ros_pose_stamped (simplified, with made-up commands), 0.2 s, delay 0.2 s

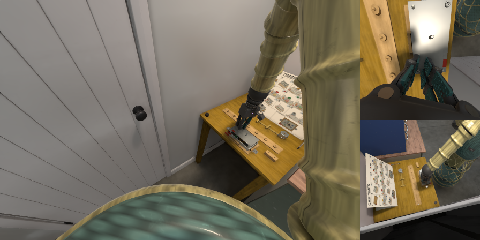R 673 -266 870, -2 0 -100, -36 93 1, 15. Camera 130 14 1413, 69 12 -72, 17 -98 0
pose: {position: {x: 0.6734, y: -0.2656, z: 0.8701}, orientation: {x: 0.184, y: -0.983, z: -0.004, w: 0.010}}
gripper: {position: 0.0148}

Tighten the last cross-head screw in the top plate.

pose: {position: {x: 0.6781, y: -0.2717, z: 0.8725}, orientation: {x: 0.452, y: -0.892, z: -0.001, w: 0.010}}
gripper: {position: 0.0149}
